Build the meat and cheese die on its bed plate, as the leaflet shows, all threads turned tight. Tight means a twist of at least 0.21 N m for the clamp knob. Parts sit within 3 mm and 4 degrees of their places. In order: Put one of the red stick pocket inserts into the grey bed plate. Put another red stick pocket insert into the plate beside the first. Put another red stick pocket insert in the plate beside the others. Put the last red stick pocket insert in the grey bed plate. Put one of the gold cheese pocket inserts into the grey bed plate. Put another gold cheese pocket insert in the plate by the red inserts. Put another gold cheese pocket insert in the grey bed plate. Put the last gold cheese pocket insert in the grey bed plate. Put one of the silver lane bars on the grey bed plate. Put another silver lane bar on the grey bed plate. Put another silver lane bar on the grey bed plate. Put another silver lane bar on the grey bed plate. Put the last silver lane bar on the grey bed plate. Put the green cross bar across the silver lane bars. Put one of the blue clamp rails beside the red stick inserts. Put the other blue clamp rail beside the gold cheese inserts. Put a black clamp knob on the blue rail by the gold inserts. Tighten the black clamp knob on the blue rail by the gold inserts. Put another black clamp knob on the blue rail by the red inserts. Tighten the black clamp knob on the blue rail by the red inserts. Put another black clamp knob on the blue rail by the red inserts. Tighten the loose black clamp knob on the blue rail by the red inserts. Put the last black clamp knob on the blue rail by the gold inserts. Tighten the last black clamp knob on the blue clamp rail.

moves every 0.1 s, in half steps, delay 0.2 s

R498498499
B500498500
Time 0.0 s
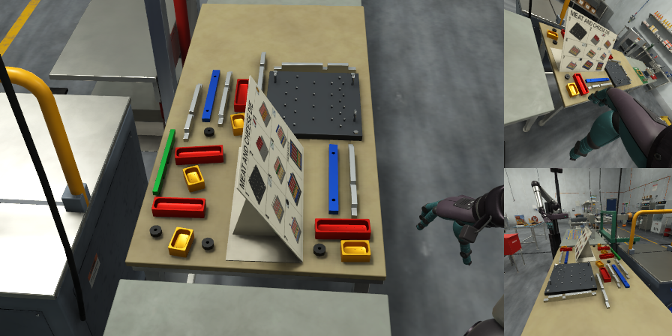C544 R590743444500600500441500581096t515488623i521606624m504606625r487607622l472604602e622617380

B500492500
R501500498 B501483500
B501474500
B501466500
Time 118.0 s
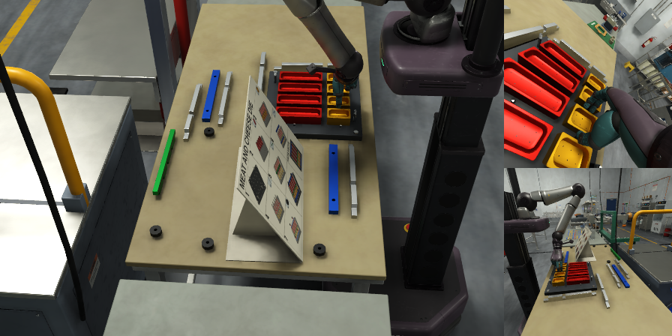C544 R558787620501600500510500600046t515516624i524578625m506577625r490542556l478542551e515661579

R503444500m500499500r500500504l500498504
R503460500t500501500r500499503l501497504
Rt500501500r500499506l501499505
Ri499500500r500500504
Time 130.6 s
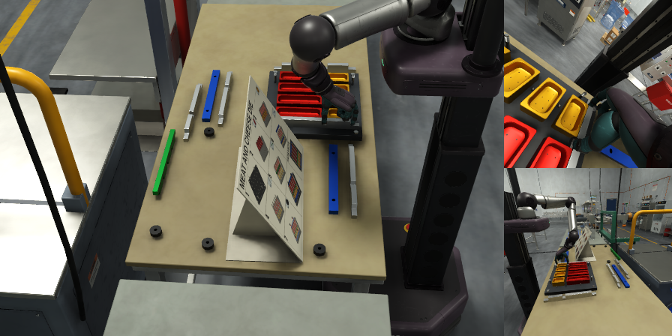C544 R557789597499600500600501490049t515501625i514585625m506545563r490543556l478542551e527677533

R492450509499496502500t499496500i500503500e509466487
R475432523499486502500i500502500
R452436540500474500500t500501500i500505500m500499504r500498504l501498502
R434458554500464500500t501504500m500499506r500499503l501497503
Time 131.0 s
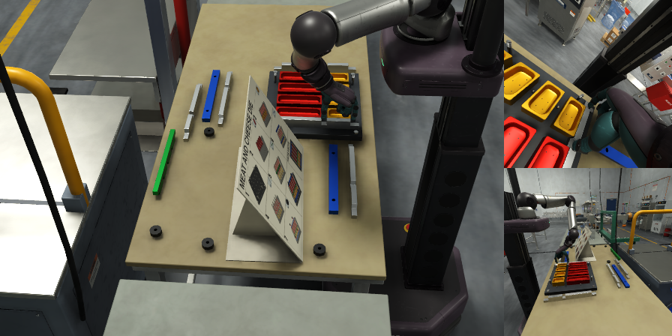C544 R556784598498600500600502492053t514498625i514588625m506545563r490543556l478542551e528674532

R420480563500456500500m500500506r500498507l500498505
R414496568500454500500m500500506
R412498569503452500500m500500506r500500504l500500503
R414500568503454500500i501500500r500500502
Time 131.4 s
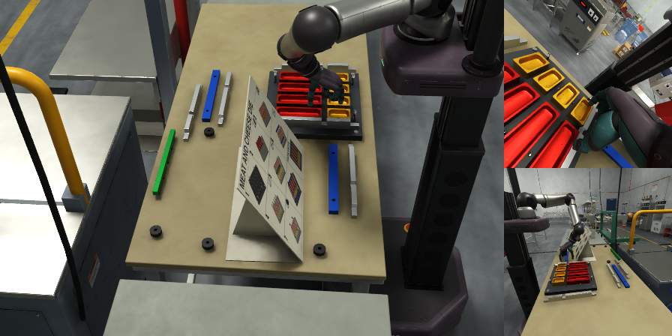C544 R545777606499600499599502513051t515501625i514592625m506544569r490541561l478539555e529670531

R415500566502454501500r500500502l501500502
R414500568500454500500
R414498568500452500500r500500502l501500502
R414498568500452500500
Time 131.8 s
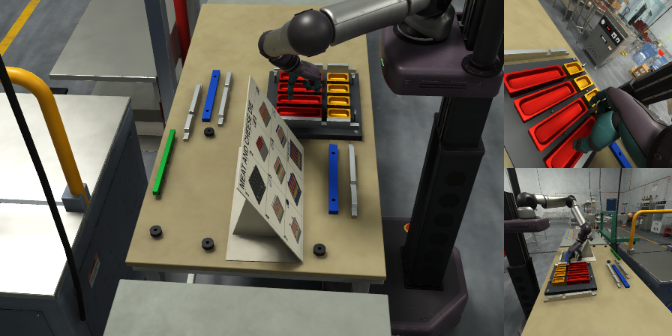C544 R530777618499600499592501539051t515502625i515592625m506544574r490541565l479539558e526674535

R414500568502454501500l500500501
R414498568502454501500
R414498568502454501500
R414498568502454501500
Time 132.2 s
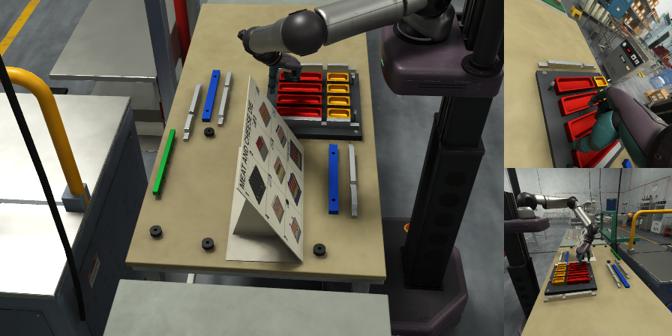C544 R514777629500600499578501563051t515502625i515592625m506544574r490541566l479539559e523677540

R414500568502454501500
R414500568502454501500
R414500568502452501500
R414498568502452501500
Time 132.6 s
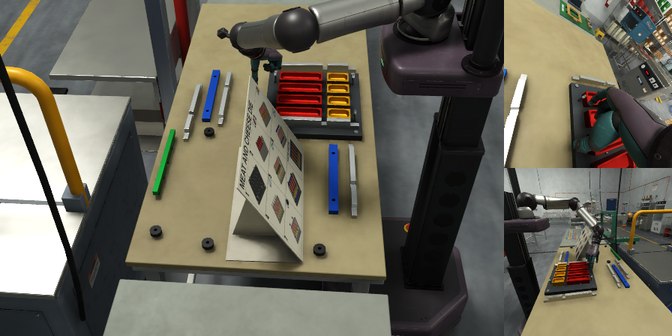C544 R499777641500600499558500582051t515502625i515592625m506544574r490541566l479539560e520680547

R414498568502454501500
R414498568502454501500
R419508565502456501500
R428528557500460503500
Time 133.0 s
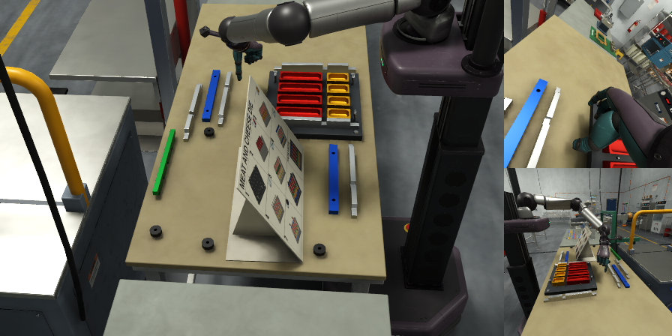C544 R484777652500600500533500594051t515502625i515592625m506544574r490541566l479539560e517681557

R445546545499468502500
R468552528
R487544512
R499526502502498501500
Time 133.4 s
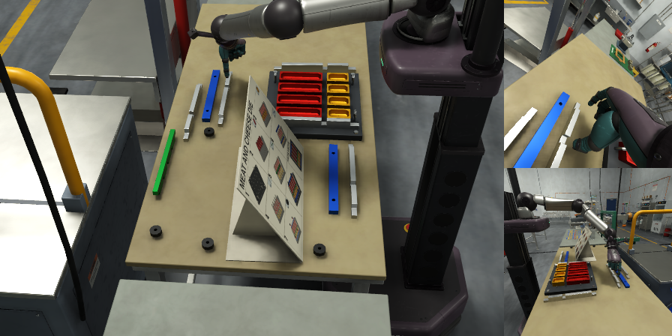C544 R472782661500600500511500599051t515502625i515592625m506544574r490541566l479539560e514685568

hold
hold
hold
hold
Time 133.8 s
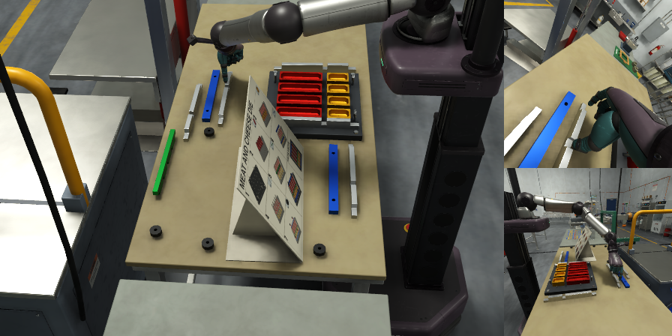C544 R471786662500600500509500600051t515502625i515592625m506544574r490541566l479539560e515689571

R503516503
R505532504
R505544504
R503540503
R503528500
